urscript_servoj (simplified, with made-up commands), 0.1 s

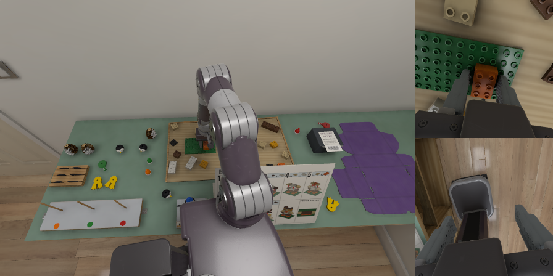R joints -5 -4 37 122 0 24 5, 307 -166 239, 0 0 -100, 0 -100 0, 94. L joints 95 51 30 86 1 12 -13, 25 567 33, 0 1 -100, 99 -12 0, 44. Torso joints 802. Base. Head 81 57. Camera -49 71 865, 9 54 -84, 99 -16 0
right: servoj([-0.0879, -0.0630, 0.6544, 2.1366, -0.0003, 0.4148, 0.0881])
right: rq_move(0)
left: servoj([1.6643, 0.8952, 0.5272, 1.5066, 0.0182, 0.2057, -0.2283])
left: rq_move(136)
set_torso([0.802])
set_base([0.000, 0.000, 0.0000])
set_head([1.4112, 0.9924])

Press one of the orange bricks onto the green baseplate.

right: servoj([-0.0867, -0.0625, 0.6549, 2.1365, 0.0006, 0.4137, 0.0860])
left: servoj([1.6646, 0.8987, 0.5273, 1.5044, 0.0168, 0.2047, -0.2273])
left: rq_move(137)
set_base([0.000, 0.000, -0.0002])
set_head([1.4091, 0.9920])
